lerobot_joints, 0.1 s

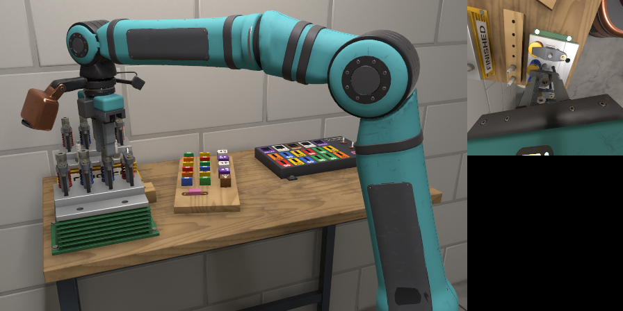R joints -34 9 84 0 87 -71, 636 384 191, 0 0 -100, -97 -26 0, 28. Base. Camera -335 613 531, 82 -46 -35, -49 -87 0
{"j1.pos": -33.8, "j2.pos": 9.0, "j3.pos": 83.8, "j4.pos": -0.2, "j5.pos": 86.9, "j6.pos": -71.3, "grip.pos": 26, "forward.pos": 0.0, "left.pos": 0.0, "turn_left.pos": 0.0}

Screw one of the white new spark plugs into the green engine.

{"j1.pos": -33.8, "j2.pos": 9.1, "j3.pos": 83.7, "j4.pos": -0.2, "j5.pos": 87.0, "j6.pos": -72.7, "grip.pos": 26, "forward.pos": -0.2, "left.pos": 0.1, "turn_left.pos": 0.0}
